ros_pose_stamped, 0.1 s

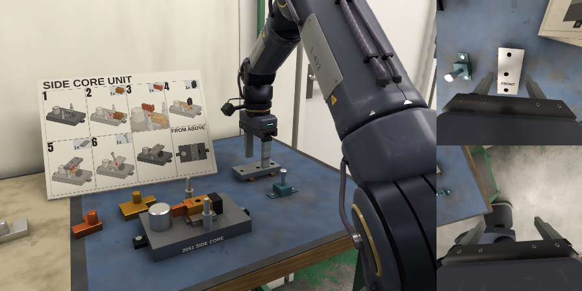R 393 -209 310, 0 0 -100, 0 -100 0, 110. L 574 177 49, 0 0 -100, 98 19 0, 70. Base. Camera -128 448 363, 91 -22 -35, -24 -97 -3
right_pose: {position: {x: 0.3933, y: -0.2092, z: 0.3101}, orientation: {x: -1.000, y: 0.001, z: 0.001, w: 0.000}}
right_gripper: {position: 0.1100}
left_pose: {position: {x: 0.5737, y: 0.1770, z: 0.0491}, orientation: {x: -0.638, y: -0.770, z: 0.000, w: 0.000}}
left_gripper: {position: 0.0695}
base: {forward: 0.0000, left: 0.0000, turn_left: 0.000}

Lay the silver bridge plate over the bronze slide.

right_pose: {position: {x: 0.3936, y: -0.2092, z: 0.3100}, orientation: {x: -1.000, y: 0.001, z: 0.001, w: 0.000}}
left_pose: {position: {x: 0.5734, y: 0.1771, z: 0.0374}, orientation: {x: -0.636, y: -0.771, z: 0.000, w: 0.001}}
base: {forward: 0.0000, left: -0.0001, turn_left: 0.000}
